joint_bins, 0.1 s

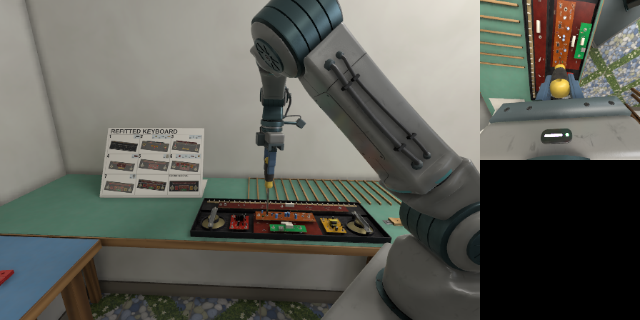R joints -49 43 -82 111 48 70 72, 502 -63 197, 1 2 -100, -85 53 0, 31. Torso joints 494. Base. Camera 45 465 445, 71 -63 -30, -66 -75 1

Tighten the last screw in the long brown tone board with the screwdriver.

127 136 121 127 134 135 167 52 128 128 128 128
